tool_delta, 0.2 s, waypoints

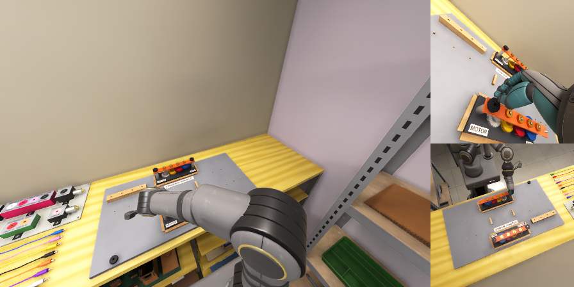R -208 528 345, -2 100 3, -18 -4 98, 0, tips 10 41 101, 19 42 104, 6 47 105. Base. Camera 625, 0 55 83, 100 0 0

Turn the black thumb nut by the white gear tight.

R501502490500500500500t502493504i501501502m500496500 B500500500
